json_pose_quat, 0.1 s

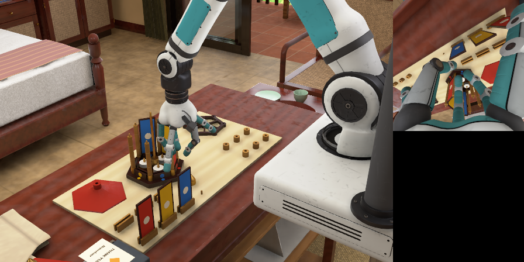R 504 14 203, 0 0 -100, 99 11 0, 22, tips 0 -19 147, 112 -37 129, 11 15 147, -11 15 147, -113 -37 129. Base. Camera -240 844 875, 56 -68 -49, -78 -62 -4
{"arm": {"position": [0.504, 0.014, 0.203], "rotation": [0.001, 0.668, 0.744, 0.002], "gripper": 0.022, "thumb": [0.000, -0.019, 0.147], "index": [0.112, -0.037, 0.129], "middle": [0.011, 0.015, 0.147], "ring": [-0.011, 0.015, 0.147], "little": [-0.113, -0.037, 0.129]}, "base": [0.000, 0.000, 0.000]}

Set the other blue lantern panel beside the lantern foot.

{"arm": {"position": [0.495, 0.018, 0.200], "rotation": [0.002, 0.700, 0.714, 0.002], "index": [0.113, -0.037, 0.129], "middle": [0.012, 0.015, 0.147], "little": [-0.112, -0.037, 0.129]}}
